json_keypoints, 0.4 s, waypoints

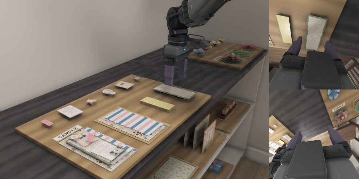R 451 -196 1066, 0 0 -100, 0 -100 0, 94. L 250 106 879, 0 0 -100, 34 -94 0, 81. Base. Camera -410 716 1224, 76 -51 -40, -55 -84 1
{"right": {"points": [450.5, -195.8, 1185.6, 450.5, -138.8, 1065.6, 450.5, -252.8, 1065.6]}, "left": {"points": [249.7, 106.3, 998.7, 267.0, 58.6, 878.7, 232.3, 153.8, 878.7]}, "base": [0.0, 0.0, 0.000]}

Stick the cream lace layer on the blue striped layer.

{"left": {"points": [248.7, 106.1, 958.0, 266.0, 58.4, 838.0, 231.2, 153.6, 838.0]}, "base": [-0.2, 0.1, 0.000]}
